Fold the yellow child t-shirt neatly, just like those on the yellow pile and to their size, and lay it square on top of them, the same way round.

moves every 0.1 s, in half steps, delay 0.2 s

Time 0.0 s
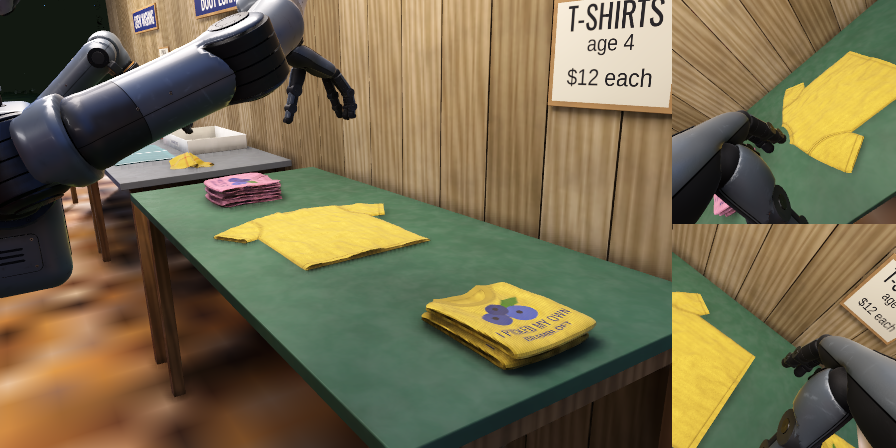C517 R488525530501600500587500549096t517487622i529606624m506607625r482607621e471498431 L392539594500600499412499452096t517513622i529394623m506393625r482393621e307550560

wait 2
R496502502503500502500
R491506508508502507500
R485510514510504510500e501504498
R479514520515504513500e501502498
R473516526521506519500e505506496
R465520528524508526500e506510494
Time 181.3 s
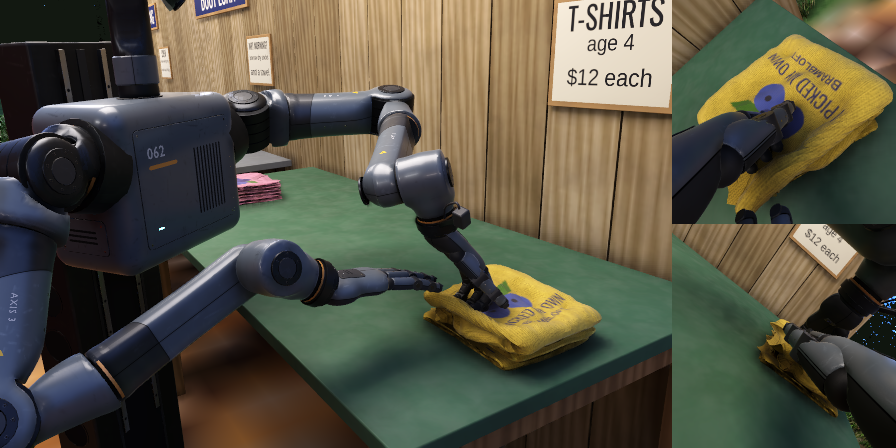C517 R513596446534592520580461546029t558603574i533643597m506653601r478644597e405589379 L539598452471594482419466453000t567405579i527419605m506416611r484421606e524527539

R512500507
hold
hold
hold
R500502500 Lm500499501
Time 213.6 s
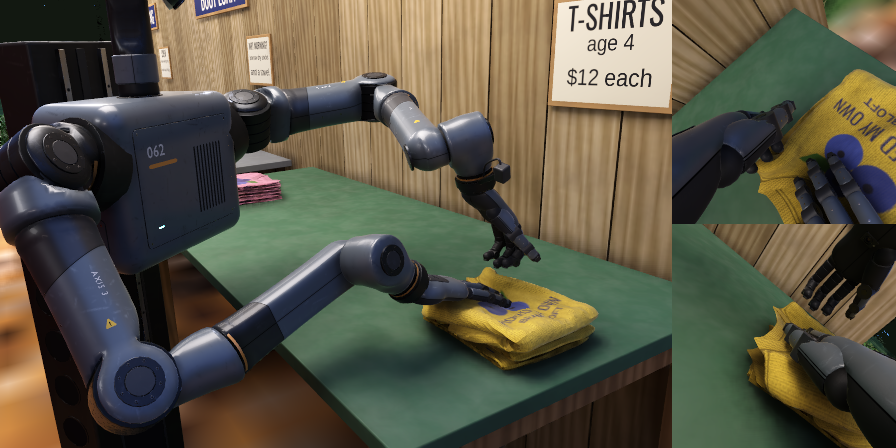C517 R541608460521597512584475548028t558603574i533643597m506653601r478644597e439587391 L558588474470594483419465453000t567405579i527419605m506415611r484421605e518521555

Rm500499503 L502512501
Rr500499502 L500512500
L500510500
L502510501
Ri500499501 L502512501
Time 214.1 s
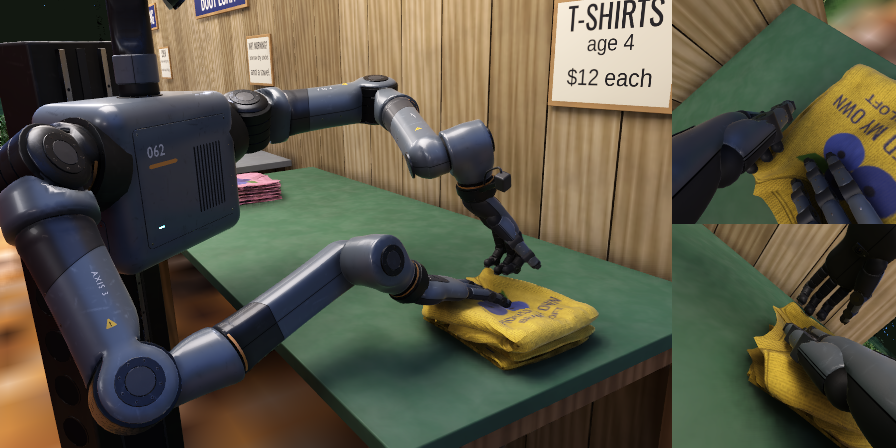C517 R541608460521597512584475548029t558603574i533642596m506653602r478644597e439587391 L558591474470594483419465453000t567405579i527419605m506415611r484421605e518522555

Rm500499501 L503512499
Ri500499502m500499500 L503510499
L500510500
Ri500500501m500499500 L500512500
R500504500m500499500 L500512500
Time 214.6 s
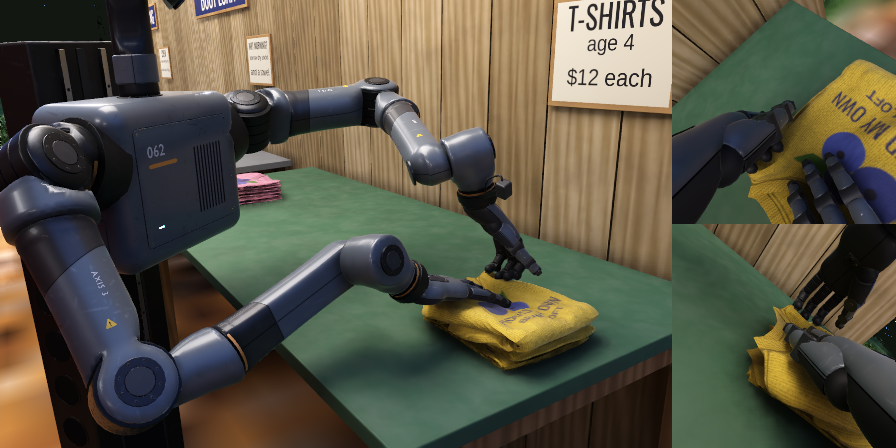C517 R541607460522597512584475548028t558603574i533642597m506652603r478644597e439587391 L558594474470594483419465453000t567405579i527419605m506415611r484421605e518523554

Rm500499499 L502512501
Rm500499498r500500501 L502512501
Rm500500497 L502512501
Ri500501500m500502493 L500512500e501498498
Rm500502495 L500512500
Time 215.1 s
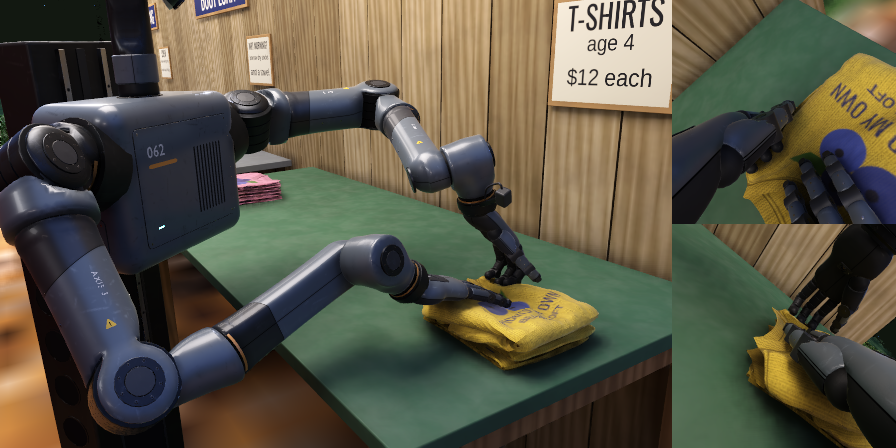C517 R541607460522597512584475548028t558603574i533642597m506652602r478645597e439587391 L559597474470594483419465453000t567405579i527419605m506415611r484421605e518525554

Rm500503496r500499501 L501512498498500499500m500499500
Ri500502498m500504496r500499500 L500512500
Rm500499504 Lm500499500
R500500500500500500500i500502497m500497506r500499500 L500500500500500500500r500500501
Ri500500499r500499499
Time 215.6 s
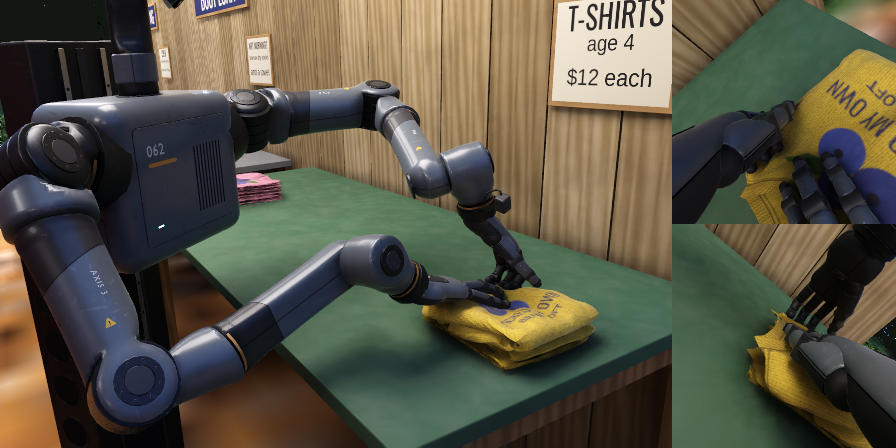C517 R541608460521597512584475548031t558603574i533644596m506657594r478643598e438586391 L559599474471594483419466453000t567405579i527419605m506416610r484421605e519525554

Ri500498501m500498503r500499499
Ri500498502m500499502r500499498 Li500499500m500498501
Rm500499502r500500497
Rm500498502r500503493
Rm500498502r500502495
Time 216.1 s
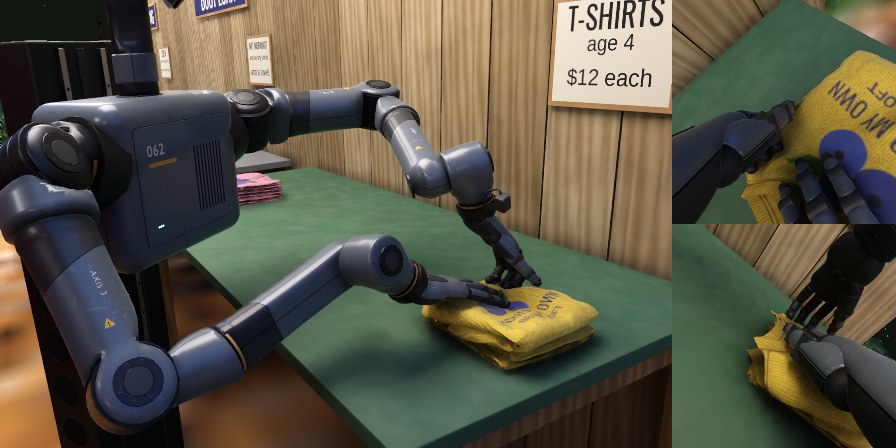C517 R541607460522597512584475548029t558603574i533643595m506654600r478643598e438587391 L559599474471594483418466453000t567405579i527419605m506416610r484421606e519525554

Rm500498502r500501498
Ri500500501r500500501
R500494500m500498503r500500503 L499494502
R501480498i500499501r500498504 L499478502501500503500m500499501
R499468497499500502500i500499500r500498504 L499464502
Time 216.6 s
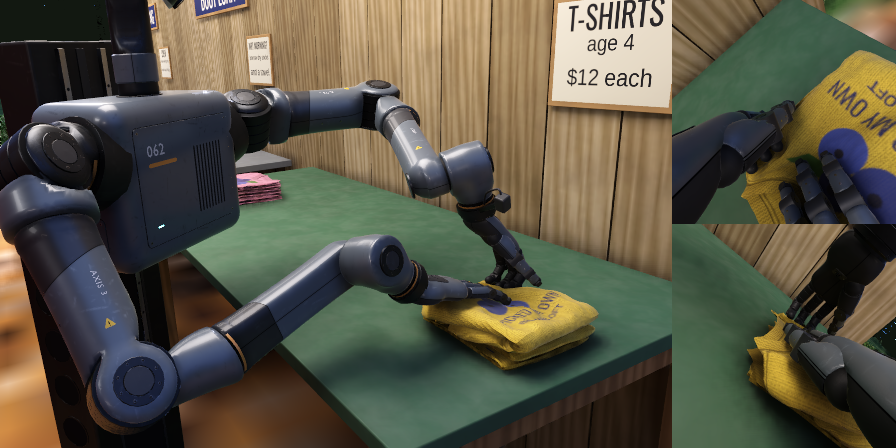C517 R540607460522597512584475548029t558603574i533644596m506653601r478646593e438586391 L559599474471594483419466453000t567405579i527419605m506415610r484421606e519525554

R498464499r500499502 L499458502499500502500m500499501
R490466494m500500499 L497460501i500501500m500501500
R475468483501500498500m500501498 L495460493
R464472475 L496460486
R461474471502500497500 L495462485
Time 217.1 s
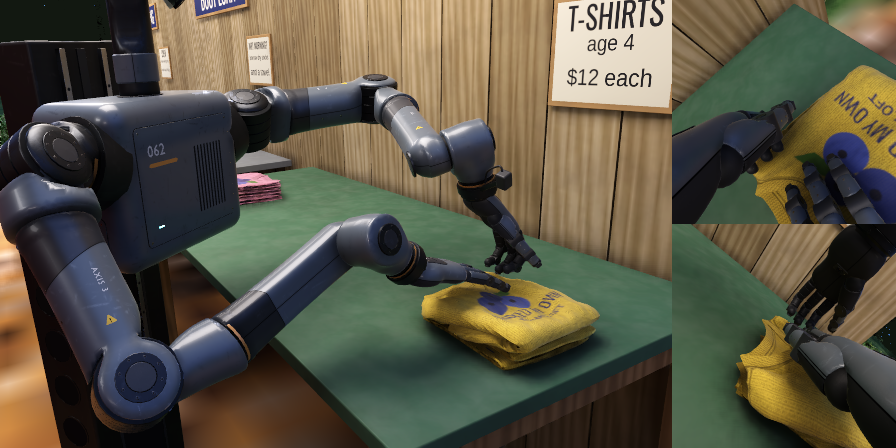C517 R539599458521597512584476548028t558603574i533642596m506651603r478644597e440585389 L558589474470594482419465453000t567405579i527419605m506415611r484421606e518522555

R458482469503500495500 L492468482
R451492465503500495500 L484482472
R447502460502500497500 L479490465
R445504459504500498500 L477492459
R446504462505500496500 L477492459e513496470
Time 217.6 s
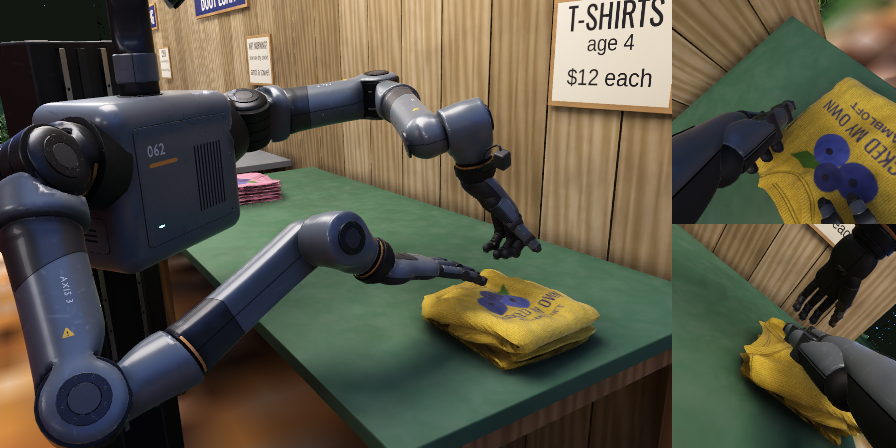C517 R527595450525596514583471548028t558603574i533643596m506653601r478644597e428586382 L556582469470594483419465453000t567405579i527419605m506415611r484421606e519519552

R446504462503500495500 L477492464
R451510465503500495500 L478494466
R459524471503500495500 L479502469
R467534477503500495500 L482508471
R471536479503500495500 L481508473
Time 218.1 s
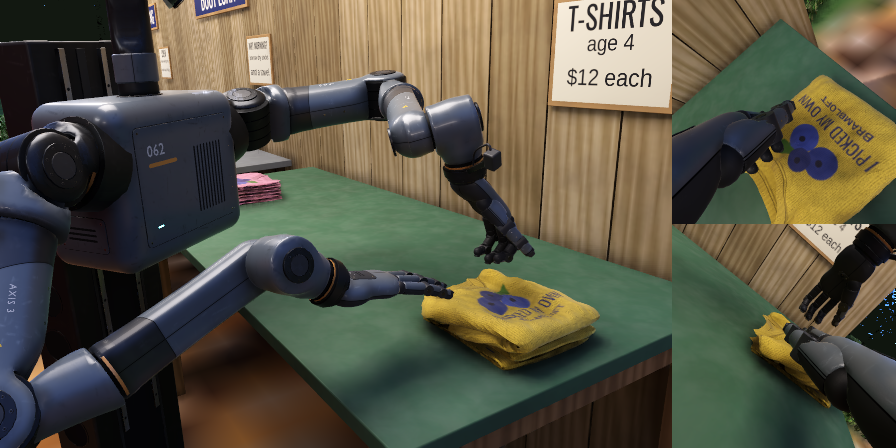C517 R513597440530594518581465546028t558603574i533643596m506653601r478644597e408585375 L550580459470594483419465453000t567405579i527419605m506415611r484421606e522519545

R478532483 L479508472
R489526491 L479508472
R498524499500500500500 L484510479
R503524502 L491514488
R502522504 L494516494
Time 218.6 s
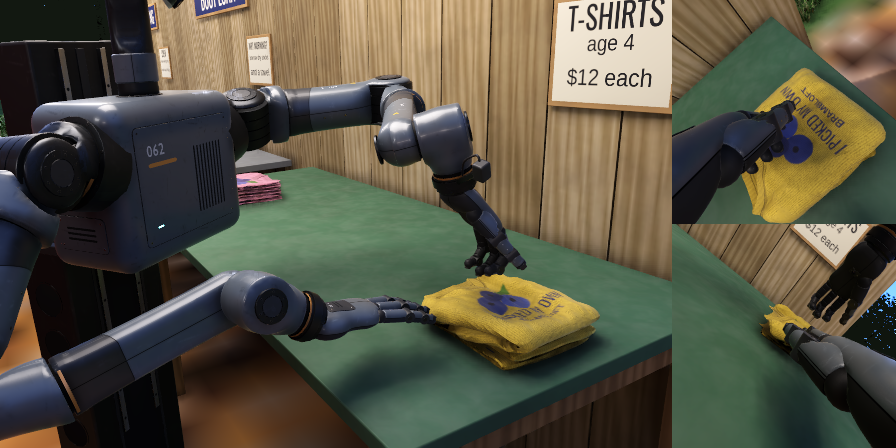C517 R508605435533592519580462546028t558603574i533643596m506653601r478644597e394583374 L544582451470594483419465453000t567405579i527419605m506415611r484421606e524521539

R501522503 L496516495
R500518500 L498512496
hold
L500502500
hold
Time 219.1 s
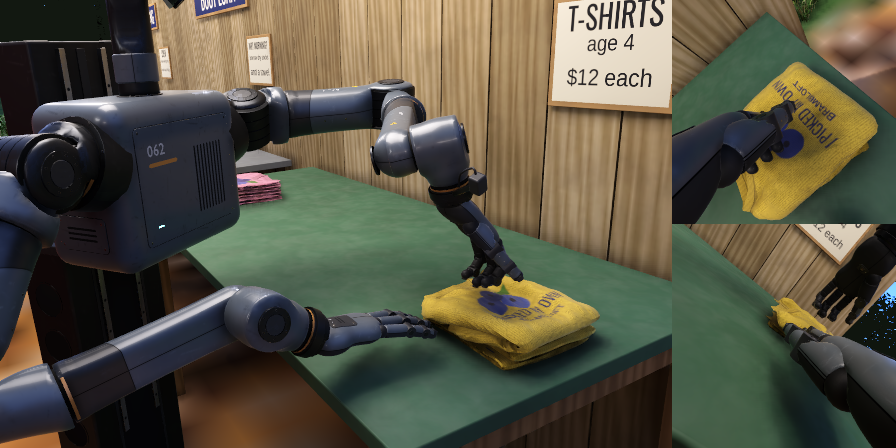C517 R508610436533592519580462546028t558603574i533643596m506653601r478644597e394585376 L543586450470594483419465453000t567405579i527419605m506415611r484421606e525523537

hold
R502500501 L500502500
L499508502
R502502504 L501512503
R502502504 L501510503
R502500504 L501510503
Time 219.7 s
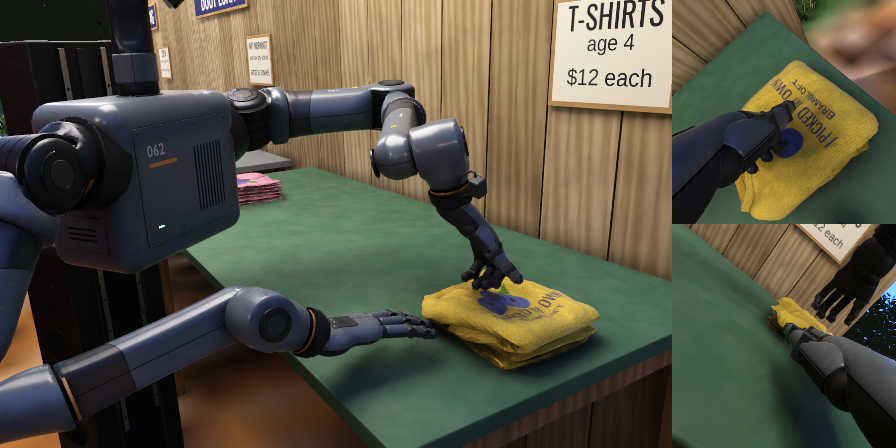C517 R509610436533592519580462546028t558603574i533643596m506653601r478644597e394585376 L543587450470594483419465453000t567405579i527419605m506415611r484421606e525524537

R502500504 L501510503
R502502504 L501510503
R503502502501500498500 L501512503500502500500
R503500502 L501512503
R502500504 L501510503e500498504
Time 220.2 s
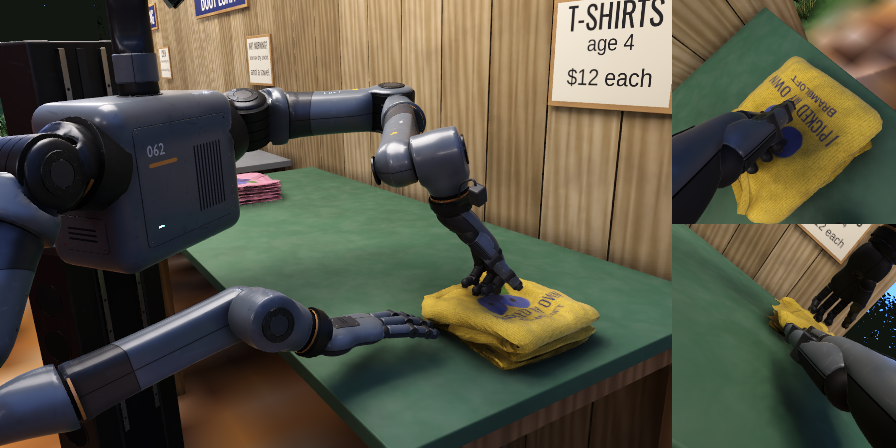C517 R509611437533592519580462546028t558603574i533643596m506653601r478644597e395586377 L543590451470594483419465453000t567405579i527419605m506415611r484421606e525525537

R502500504 L501510503e499496497
R502500504 L501510503
R502502504 L502510501
R503502502 L500512500
R505502503 L500512500
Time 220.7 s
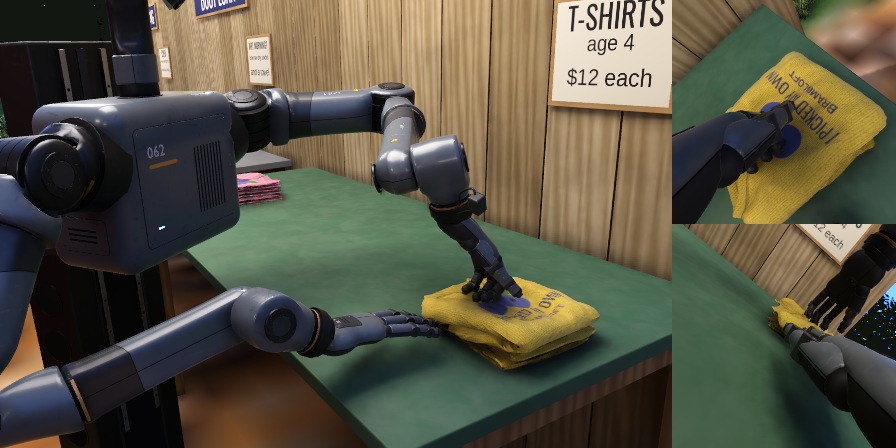C517 R510611438534592520580461546028t558603574i533643596m506653601r478644597e395587377 L544593451469594483419465454000t567405579i527419605m506415611r484421606e525525538

R505502503 L500512500
R505502503 L500512500
R503502502 L500512500
R503502502 L500512500
R507502504 L500508500m500499500
